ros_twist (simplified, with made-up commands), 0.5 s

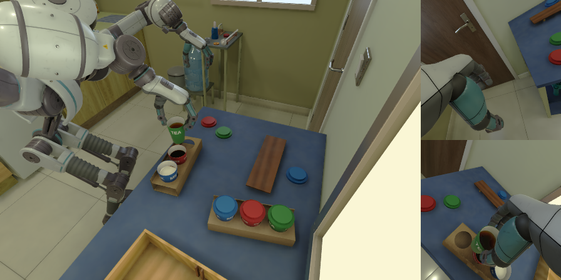R 582 -277 186, -7 -1 -100, 99 -7 -7, 55, tips 22 19 153, 30 95 154, 6 95 154. L 619 226 166, 0 1 -100, -99 16 0, 80, tips 21 -7 153, 30 -108 155, 6 -108 154. Camera 725 -859 631, -4 74 -67, 100 3 -3

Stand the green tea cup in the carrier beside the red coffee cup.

right_twist: {linear: {x: 0.032, y: 0.076, z: -0.073}, angular: {x: 0.00, y: 0.00, z: 0.09}}
right_gripper: {position: 0.041}
right_thumb: {thumb_x: 0.000, thumb_y: 0.000, thumb_z: 0.000}
right_index: {index_x: 0.000, index_y: 0.000, index_z: 0.000}
right_middle: {middle_x: 0.000, middle_y: 0.000, middle_z: 0.000}
left_twist: {linear: {x: 0.000, y: 0.000, z: 0.000}, angular: {x: 0.00, y: 0.00, z: 0.00}}
left_gripper: {position: 0.081}
left_thumb: {thumb_x: 0.000, thumb_y: 0.000, thumb_z: 0.000}
left_index: {index_x: 0.000, index_y: 0.000, index_z: 0.000}
left_middle: {middle_x: 0.000, middle_y: 0.000, middle_z: 0.000}
